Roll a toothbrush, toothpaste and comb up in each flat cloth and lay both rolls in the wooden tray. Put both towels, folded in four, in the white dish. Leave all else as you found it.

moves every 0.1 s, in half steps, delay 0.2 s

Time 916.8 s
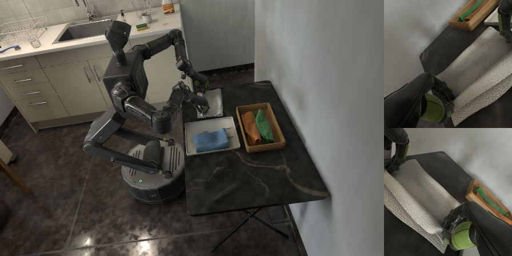C541 R478750568500600501598499518002t516539624i524557625m506556625r490543556l478541551e436696487 L479749620500600500401500514001t516461623i524444625m506445624r490457556l478458551e443686698

L499504501
R499502499
hold
hold
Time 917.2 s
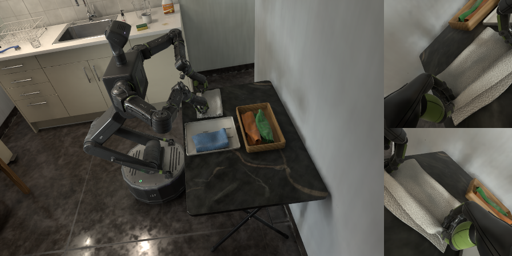C541 R477751568500600501598499518002t516539624i524557625m506556625r490543556l478541551e436695487 L478750620500600500401500514001t516461623i524444625m506445624r490457556l478458551e443687698

Rt500511496i499494498m500495498r500500501l500500501 Lt501491497i498506498m499504498r500500501l500500501
Rt500502498i499500499m500501499r500498503l501498502 Lt500499499i499500499m500498499r500501502l501502502
Rt499492500i500507500m500508500r500499505l501498505 Lt499508501i499493500m500491501r500502506l501502505
Rt499488501i500509500m500510501r500498505l501498507 Lt499512501i500491500m500489501r500502509l501502507
Rt499487501i500509500m500510501r500499504l500499506 Lt499513502i500490501m500490502l500501506
Rt499493501i500504501m500504501r500500502 Lt500507501i500495500m500495500
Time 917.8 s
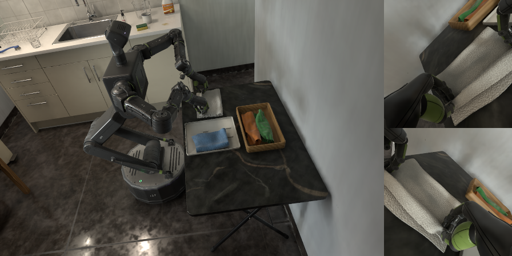C541 R477751568500600501598500518009t516536623i523561625m506560624r490541560l479539554e436695487 L478750620500600500401500513009t516464623i523440625m506440624r490459560l479460554e443687698

Rm500501500r500500502 Lm500499500r500500502l500500502
Rr500499503l500500501
Rt500501500i500499500r500499503 Lt500499500
Rr500500502
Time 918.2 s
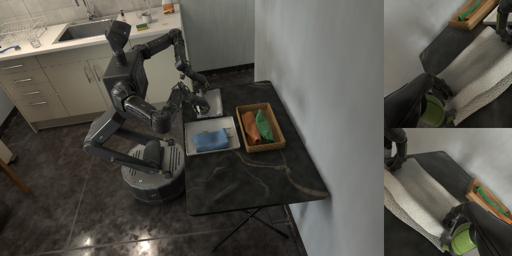C541 R477751568500600501598500518025t515527624i524567626m506567625r490541563l478539559e436695487 L478750620500600500401500513025t515473624i523433625m506433625r490460566l479461559e443687698

hold
L497498500
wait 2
R500494500 L499494501
R500488500 L500488500
